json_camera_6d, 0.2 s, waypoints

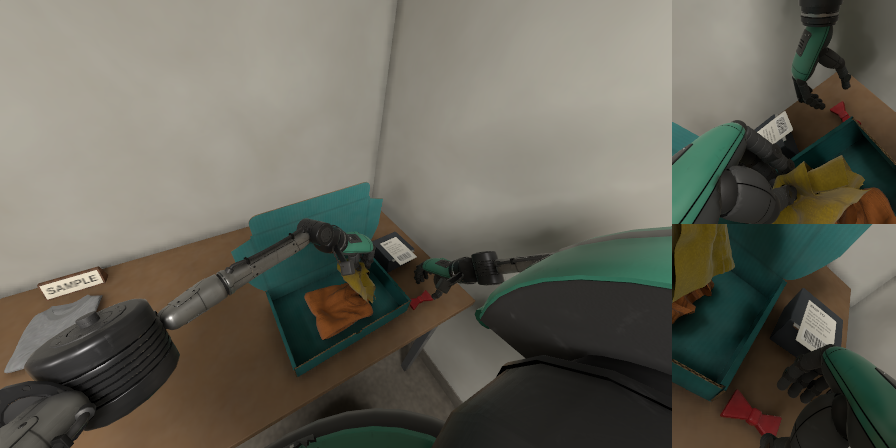R 279 194 686, 2 78 63, -44 -56 70, 47, tips 15 16 124, 21 78 125, 4 78 125, -13 79 122, -28 80 109. L 71 121 632, 9 71 70, -87 40 -29, 0, tips 14 -42 124, 24 -54 126, 2 -53 126, -13 -47 122, -27 -49 110. Base. Head -26 41. Camera 689, 0 -75 -66
{"right": {"position": [0.279, 0.194, 0.686], "rotation": [-0.900, 0.288, -0.327, -0.435, -0.560, 0.705], "gripper": 0.047, "thumb": [0.015, 0.016, 0.124], "index": [0.021, 0.078, 0.125], "middle": [0.004, 0.078, 0.125], "ring": [-0.013, 0.079, 0.122], "little": [-0.028, 0.080, 0.109]}, "left": {"position": [0.071, 0.121, 0.632], "rotation": [0.485, 0.583, -0.651, -0.869, 0.400, -0.290], "gripper": 0.000, "thumb": [0.014, -0.042, 0.124], "index": [0.024, -0.054, 0.126], "middle": [0.002, -0.053, 0.126], "ring": [-0.013, -0.047, 0.122], "little": [-0.027, -0.049, 0.110]}, "base": [0.000, 0.000, 0.000], "head": [-0.449, 0.719]}

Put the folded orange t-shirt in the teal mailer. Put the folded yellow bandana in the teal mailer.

{"right": {"position": [0.279, 0.194, 0.686], "rotation": [-0.900, 0.291, -0.325, -0.435, -0.550, 0.713], "gripper": 0.047, "thumb": [0.015, 0.017, 0.124], "index": [0.021, 0.077, 0.126], "middle": [0.004, 0.078, 0.125], "ring": [-0.013, 0.079, 0.122], "little": [-0.028, 0.080, 0.109]}, "left": {"position": [0.066, 0.133, 0.640], "rotation": [0.486, 0.586, -0.648, -0.870, 0.390, -0.300], "gripper": 0.000, "thumb": [0.019, -0.070, 0.109], "index": [0.020, -0.037, 0.118], "middle": [0.004, -0.043, 0.121], "ring": [-0.013, -0.047, 0.122], "little": [-0.027, -0.050, 0.110]}, "base": [0.000, 0.000, 0.000], "head": [-0.450, 0.719]}
